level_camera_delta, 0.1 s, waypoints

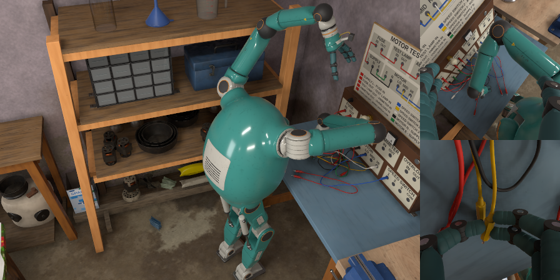R 531 1322 1385, -11 99 -3, -28 -6 -96, 6, tips 0 -14 129, 12 11 129, -12 7 131. L 532 737 1279, 47 85 -24, -60 11 -79, 126, tips 0 75 145, 12 -74 147, -12 -74 147. Base. Camera 1350, 0 66 75, 100 0 0

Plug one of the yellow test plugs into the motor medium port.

R500449500500500501494t500512492i500493496m500488493 L500500500 B500500500
